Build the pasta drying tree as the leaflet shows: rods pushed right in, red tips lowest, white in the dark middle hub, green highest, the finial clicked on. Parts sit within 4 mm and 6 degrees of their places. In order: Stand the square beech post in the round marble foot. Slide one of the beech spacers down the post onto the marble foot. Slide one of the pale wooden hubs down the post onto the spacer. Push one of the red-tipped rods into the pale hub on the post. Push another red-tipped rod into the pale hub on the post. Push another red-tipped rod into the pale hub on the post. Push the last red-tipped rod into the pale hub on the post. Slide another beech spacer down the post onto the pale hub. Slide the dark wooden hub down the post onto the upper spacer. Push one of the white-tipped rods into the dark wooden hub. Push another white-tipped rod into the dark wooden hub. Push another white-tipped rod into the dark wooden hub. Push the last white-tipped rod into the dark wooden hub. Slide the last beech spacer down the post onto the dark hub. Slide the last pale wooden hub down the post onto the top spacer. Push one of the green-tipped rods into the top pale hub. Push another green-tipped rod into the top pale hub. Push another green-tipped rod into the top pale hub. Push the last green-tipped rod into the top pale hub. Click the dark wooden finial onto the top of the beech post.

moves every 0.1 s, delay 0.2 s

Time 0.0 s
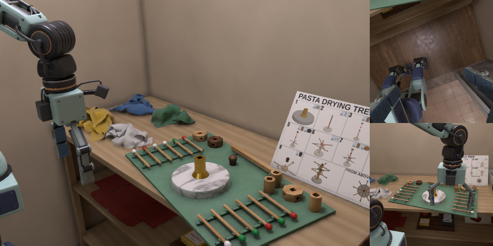C522 R435597430500600500557500418138e359491454

hold
B504499500
B515496500
B529491500
B541487500
B550485500
B555484500
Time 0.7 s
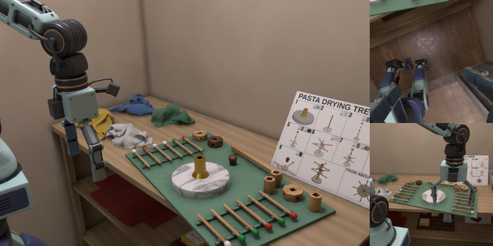C522 R446597433500600500557500418138e370491458

B555484500
B550485500
B543487500
B531490500
B517495500
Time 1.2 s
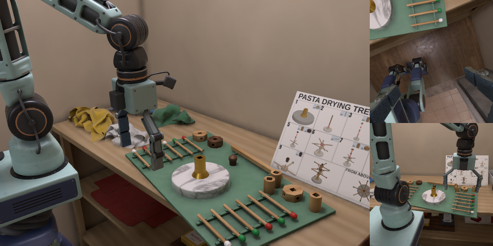C522 R475597443499600500557500418138e398491467

hold
hold
hold
hold
hold
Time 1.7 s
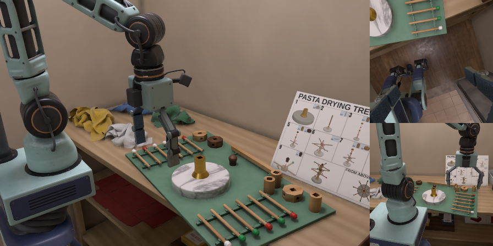C522 R478597444500600500557500418138e402491468

hold
R503502510500507500460
R508506523500515500460
R514511538500521500460
R518515550500525500460
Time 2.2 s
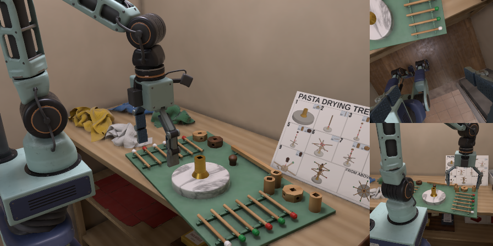C522 R480598449500600500548500412130e404491469

R521518556500526500460
R523521557501525499460
R524522555501524499460
R525522554501523499463
R527523554501522499500
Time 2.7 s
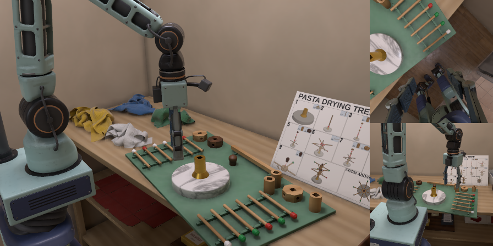C522 R492609477499600499502499400060e418492480

R528524554502522499500
R528523552503521501500
R529524552504521502500
R530524551504520503500
R531525552505520504500
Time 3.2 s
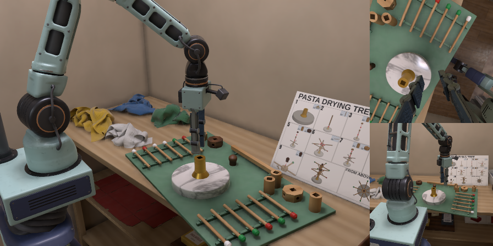C522 R507621506497600502462501408038e438500499

R532525551507519504500
R533524550508518504500
R534523549509518503500e531534521
R534523549509518503500
R535523550509517503500
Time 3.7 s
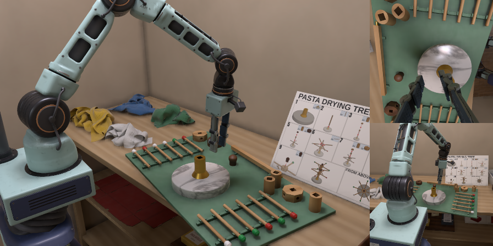C522 R524635534491598515431505427038e458518514

R536523548510516502500
R538522549511513502500
R537521548512509502500
R535520544512505502500
R531519538512503501500
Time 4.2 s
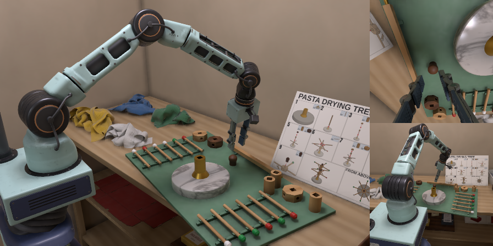C522 R543647561490594533415509449038e474542519

R521516525509502500500
R511513512506501500500
R505507504
hold
hold
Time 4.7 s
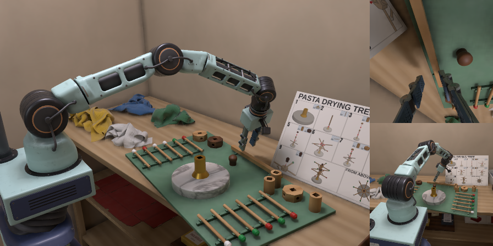C522 R553655572489588545413513453038e483560517

hold
hold
R495505499
R490511498500499500500
R491514499
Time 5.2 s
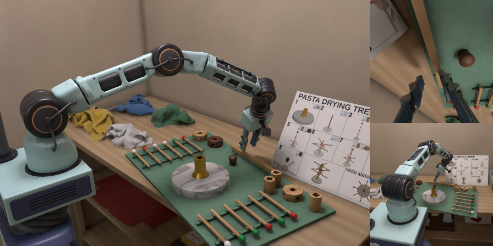C522 R552656572489588546413514453038e483559517

R495515500
R498514500
R500511500500500500462
hold
R500501499
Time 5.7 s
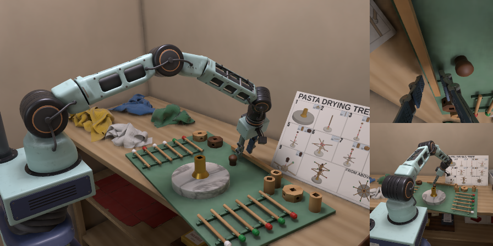C522 R549664572489588546413514452036e483561517

hold
R500500500
hold
R500498500
R500488500
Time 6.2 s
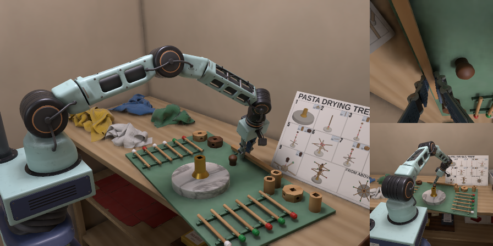C522 R549664572489588546413514452015e483561517

R498476500498500499500
R489464498489500495500
R479455496478501490500
R471452490471501486500
R466455483468501485500e427458546
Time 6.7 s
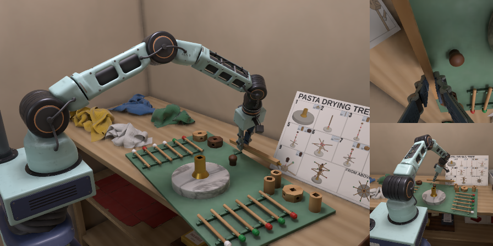C522 R545650571496595532414513451015e472545524

R465462475468502485500e427474543
R464466471467503485500
R464471466467504486500
R463475461466504485500
R461479458466504485500
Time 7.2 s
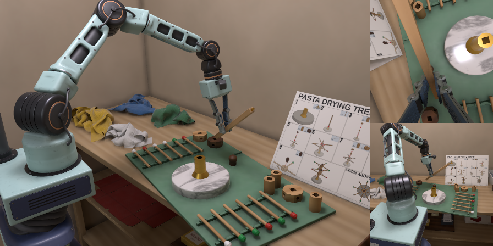C522 R526629557523594475415507448015e434530545

R462482458467503485500
R466486460468503486500
R471490467471503487500
R480497478478503490500
R490502489488502494500
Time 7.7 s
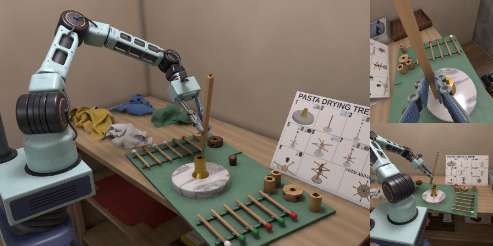C522 R506621536541556428413501451015e403544559

R497503495495501497500
hold
hold
hold
hold
hold
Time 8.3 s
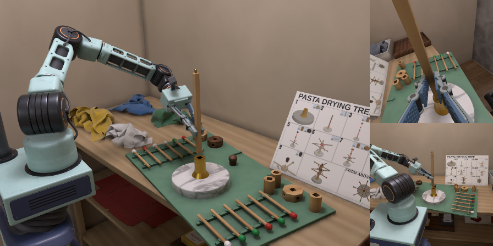C522 R504621533543546422412500452015e399551562

R499501500499500500500
hold
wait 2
R501506498
R502512496
R502515496
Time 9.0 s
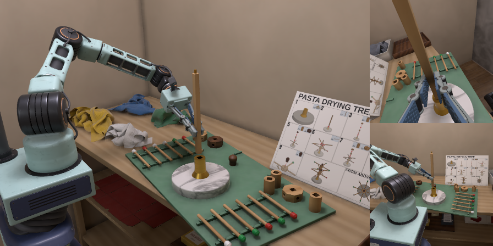C522 R503622533543545422412500452015e399552562

R501513498
R500508500
hold
R500500501501500501500
hold
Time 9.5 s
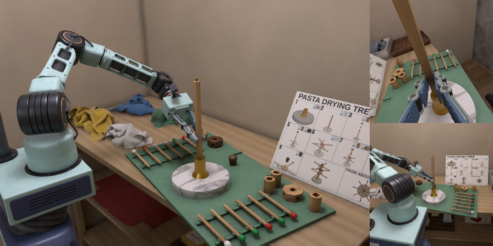C522 R504628532543545421412500452015e400556563

hold
R499508501
R499515501
R500515501
R500510501
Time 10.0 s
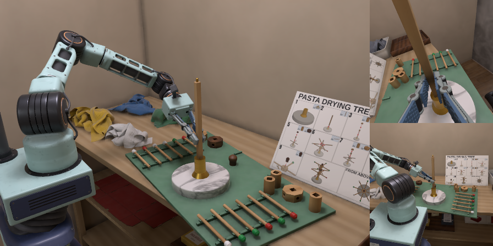C522 R504630532543545422412500452015e401557564

R499505501
R499502501
hold
hold
R499501501500500500523
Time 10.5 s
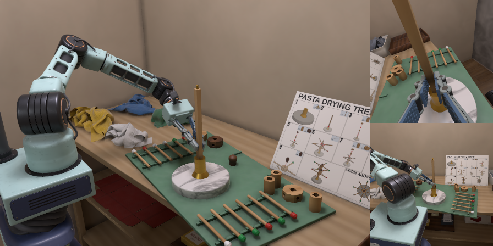C522 R504634532543545422412500452015e401559564

hold
R500500500
hold
hold
hold
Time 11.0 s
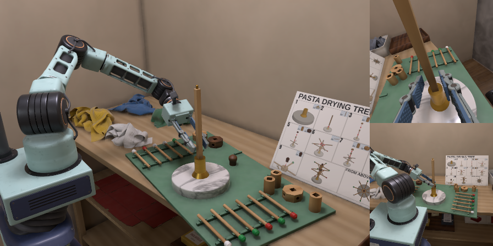C522 R504634532543545422412500452038e401559564

R497497505
R492492514
R491492519503500502500
R495497518509500505500
R506507517516500509500
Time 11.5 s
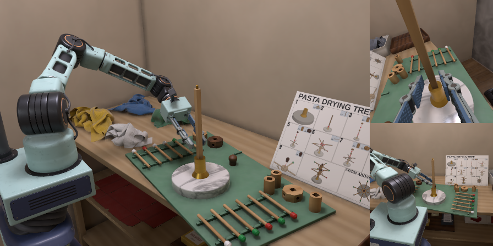C522 R501631537542547423412500452038e400557564

R518517518524500514500
R530522514530503517500
R540522505533507517500
R545520494533512515510
R547516485533516513500
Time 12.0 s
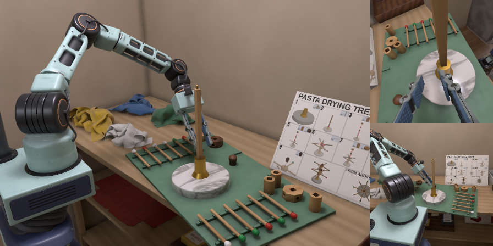C522 R513640544523584451410499456038e424538554

R548512476533519510500
R546508468532520508500
R546505459532521505500e561493435
R543504454532522502500e552496431
R538503450532521500500e544498427
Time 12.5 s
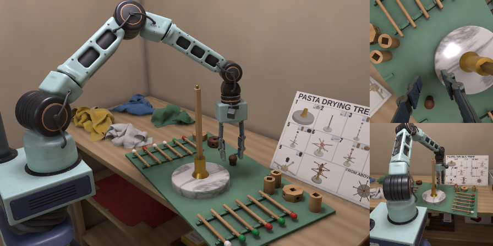C522 R540647528499599511400499494048e463531524

R534502447531521498500
R529502449530518496500
R522503453530514494500
R515505467525509494500
R508507487515504496500
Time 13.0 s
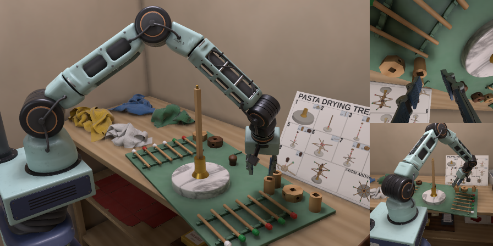C522 R555647504514581556403499524048e482534485

R504506501507501498500
hold
hold
hold
hold
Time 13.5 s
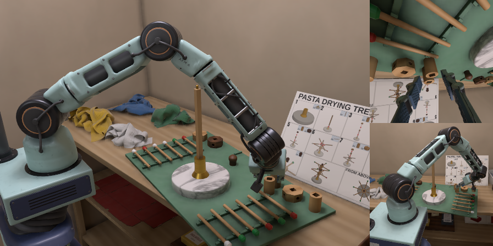C522 R557649501519572567404499528048e485539476

R501508506
R502516513
R504520517499501500500
R505519516
R503515513
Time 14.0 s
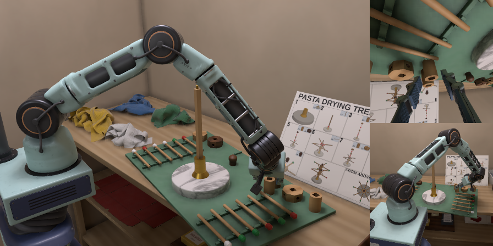C522 R558655505519572567404499528048e486542478

R502510509500500500460
R501504504500500500460
R501501501500500500460
R500500499500500500460
hold
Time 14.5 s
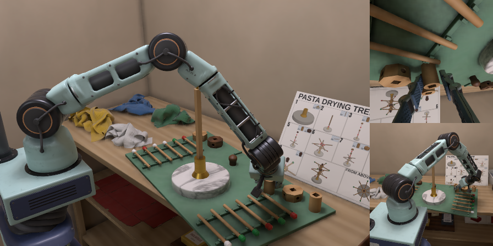C522 R560660510519572567404499528029e488546479

hold
R500498500
R500488500
R498475501500498500500
R491459502500493500500
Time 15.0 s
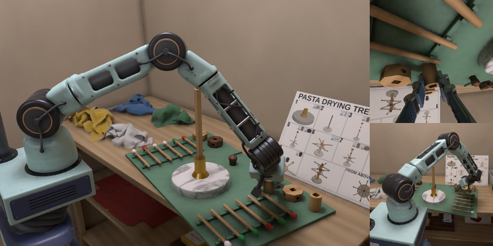C522 R559658510519572567404499528026e487544479

R484448504500488500500e484472506
R479443505500487500500
R477442508501487501500
R476442509501488501500
R476442510500488501500
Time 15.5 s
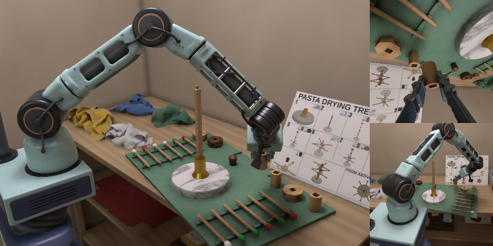C522 R551631512507572569401500511026e478528482

R475441511500488501500
R474442512501488501500
R473443513501488501500
R472443514500488500500
R470446516500488500500
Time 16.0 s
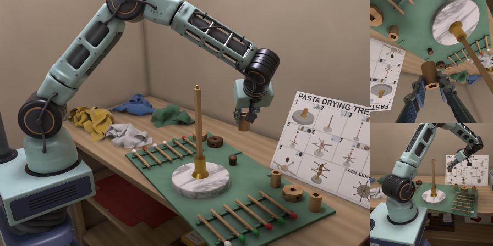C522 R537599518493572569401500490026e463513483

R468448517501488501500
R465450516501487501500
R462454517500486501500
R458462518500485501500
R457473517500485501500
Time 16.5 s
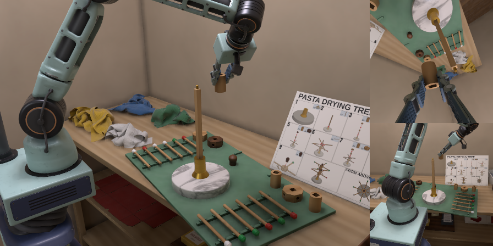C522 R519571527478572565406500467026e449503485

R467489511501489501500
R480501506501493501500
R492505502
hold
hold
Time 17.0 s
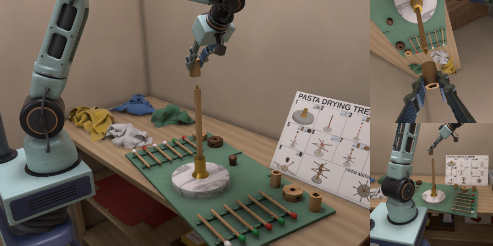C522 R504565532466572561412500452026e442499485

hold
R500500500
hold
R502503497
R505508492499500500500
R506512490
R504515494
R501517498
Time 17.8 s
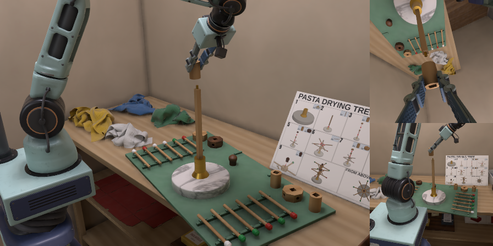C522 R505568530466572560412499452026e444500485

R500515500
R500512500499500500500
R500511500
R500509500
hold
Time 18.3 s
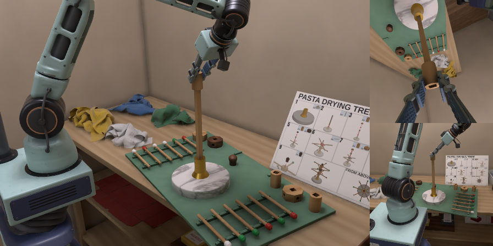C522 R506576529466572560412499452026e446501486

hold
hold
hold
R500512500
R500525500
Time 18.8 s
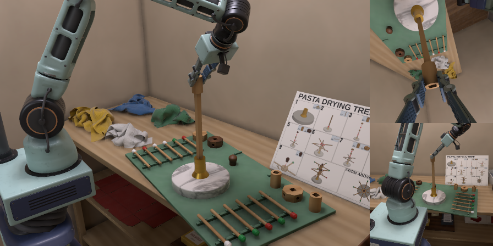C522 R506577529466572560412499452026e446501486

R500537500
R500544500
R500548500
R500548500e519513508
R500548499
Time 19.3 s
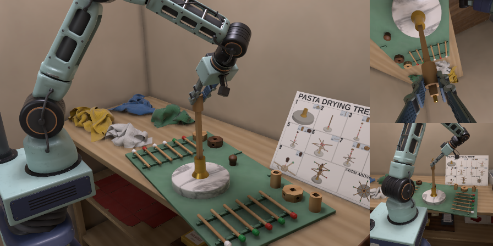C522 R506598529465572560413498452026e453505487

R500547500
R500547499
R500547499
R500541500
R500534500
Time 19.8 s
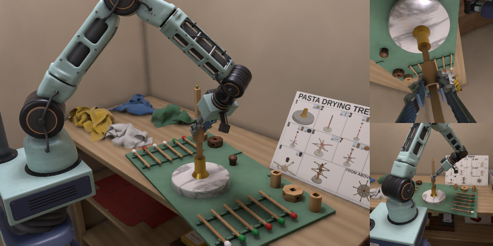C522 R506624529465572560413499451026e465515490

R500522500
R500513500
R499505500
hold
R500501500500500500500
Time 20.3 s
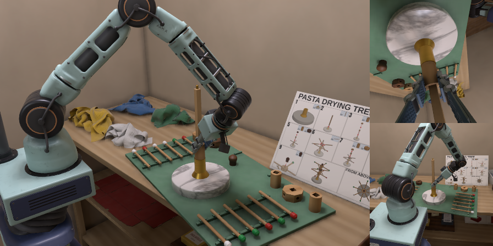C522 R506635529466572560412499452026e470520491

hold
R500501500500500500522
hold
hold
hold
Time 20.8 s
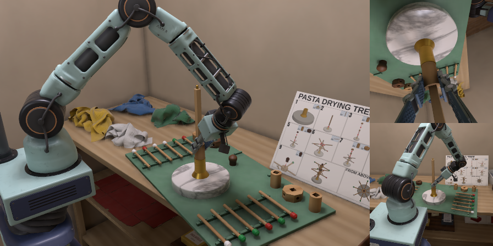C522 R506635529466572560412499452040e470520491

R500499499
R504491492
R509483486499500499500
R517478485493499496500
R524477490486496492500
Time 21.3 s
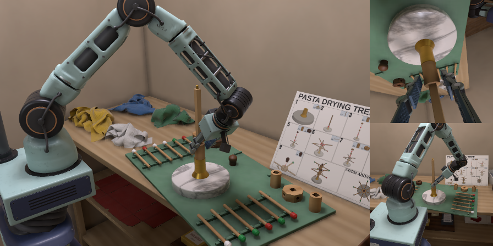C522 R508631525466573560412499452048e469519489

R528480504482489488500
R530485519480482486500
R528491536480478484500
R523496549481476482500
R514501557484476481500
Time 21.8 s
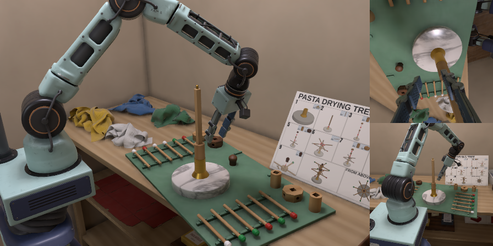C522 R523622530475593526426499432048e462516502

R506505561488478482530
R498509561491480483500
R492512560492482484500
R486516560494483484500
R483518558496484485500
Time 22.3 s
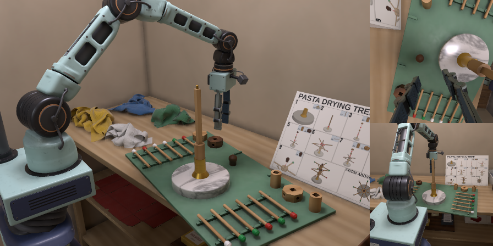C522 R525625562501600498458499409066e453522525

R480519555497485486500
R478520554498485487500
R475522553498485487500
R473523550499486487500
R471525549500487487500
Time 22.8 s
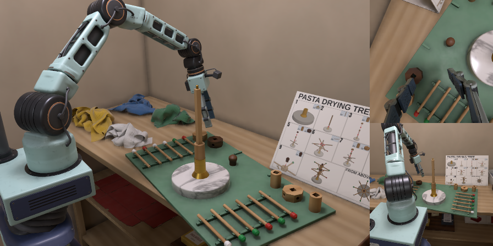C522 R515636592528596495486499401078e438528542

R471526547501486487500
R473526542501485487500
R477524535501486487500
R487519522502490491500
R497514510502494495500
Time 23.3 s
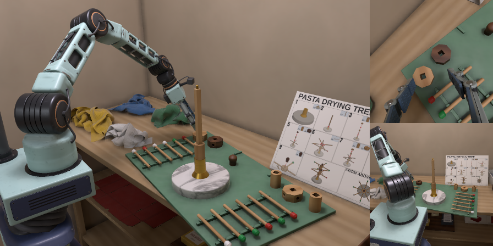C522 R500649616550586506512499401078e419540556

R503507501
R501502500500499500500
R500500500
hold
hold
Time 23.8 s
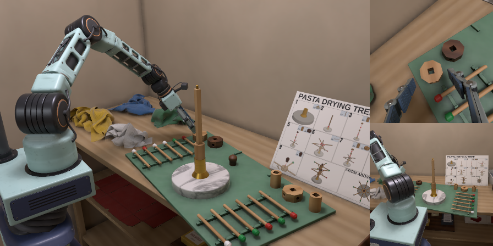C522 R500653619553584510518500402078e416543558

hold
R506508501
R511516502
R514522502500501499500
R514522502
R511517502
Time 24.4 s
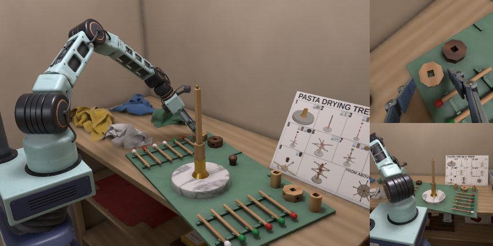C522 R504659619554584509517500402078e419548560

R508511502501500500460
R503505501501500500460
R500501500500499500460
R500500500500499500460
R500500499500500500490
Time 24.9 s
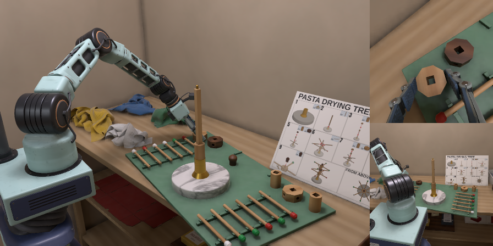C522 R507664620554584510518500402060e422554561

R500500499500500500490
R500498500500500500490
R500487500
R500474498500502500500
R501460488500511500500
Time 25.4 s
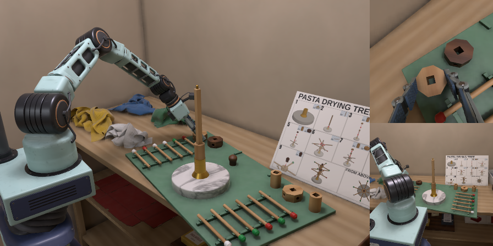C522 R508663620554584510518500402059e422552560

R503452477500521500500
R503447468500525500500
R503446463499526500500
R503447461499525501500
R503447461499524500500
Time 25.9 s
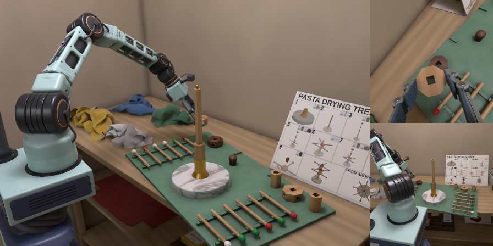C522 R508637607554584492483501401059e417539555

R502448459499524500500
R501449458499523500500
R501450457499522500500
R500450455499522500500
R500452455499522500500
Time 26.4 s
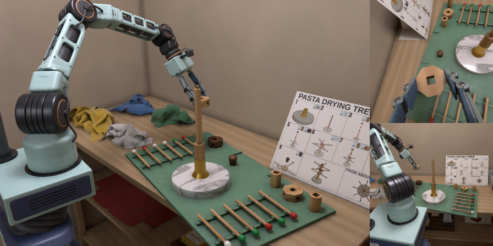C522 R509609585545584470444501417059e416526547

R499453453499521500500
R499454451499520500500e501484485
R498457450499518500500
R497461448499515500500
R496464446499511501500
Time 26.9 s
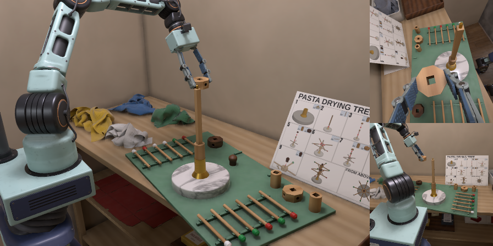C522 R508584559532584456418501443059e416515538

R496468445499506501500
R496476448
R497488461
R498499477
R499502490
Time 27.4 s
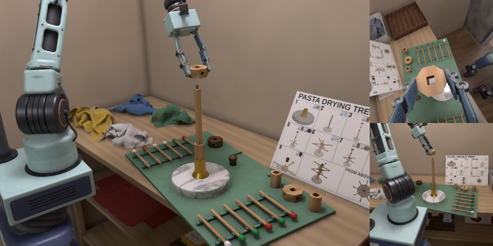C522 R505570532526585454413500451059e412502521

hold
hold
hold
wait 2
R500510501
R500520502500501499500
